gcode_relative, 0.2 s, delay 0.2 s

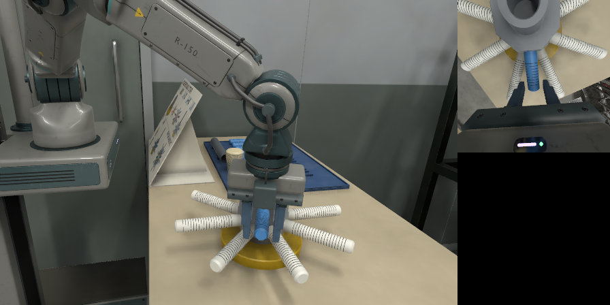R 447 -444 104, 5 11 -99, 92 -39 0, 37. Base. Camera 277 -849 391, 24 91 -33, 97 -24 4

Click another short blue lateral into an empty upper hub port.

G91 G1 X0.4 Y0.3 Z21.8 A0.0 B0.0 C-0.5 S37.5
